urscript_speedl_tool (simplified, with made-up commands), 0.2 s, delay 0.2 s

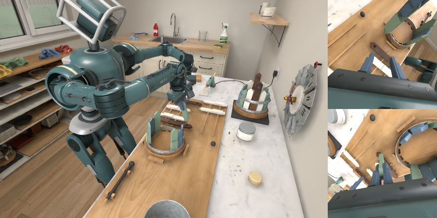R 97 445 744, 24 94 24, -69 34 -64, 7. L 116 470 888, -6 81 -58, -98 -16 -12, 43. Base. Camera 1501, 1 53 85, 100 -2 0

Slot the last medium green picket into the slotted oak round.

right: speedl(in_tool([0.073, 0.043, 0.036, -0.64, 0.11, 0.82]), a=5)
right: rq_move(255)
left: speedl(in_tool([-0.180, -0.045, -0.007, 0.63, -0.61, -1.31]), a=5)
left: rq_move(155)
set_base([0.000, 0.000, 0.00])
